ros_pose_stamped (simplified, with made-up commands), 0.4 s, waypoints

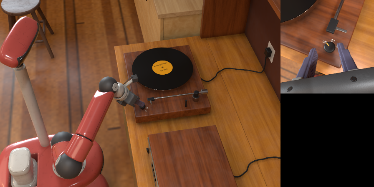R 426 23 116, 55 25 -80, 53 -84 11, 42. Camera 293 -1182 1481, 8 67 -74, 99 -15 -3
pose: {position: {x: 0.4264, y: 0.0225, z: 0.1159}, orientation: {x: -0.906, y: -0.280, z: -0.316, w: 0.038}}
gripper: {position: 0.0415}

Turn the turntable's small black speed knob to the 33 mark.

pose: {position: {x: 0.4430, y: 0.0223, z: 0.0792}, orientation: {x: -0.921, y: -0.248, z: -0.290, w: 0.079}}
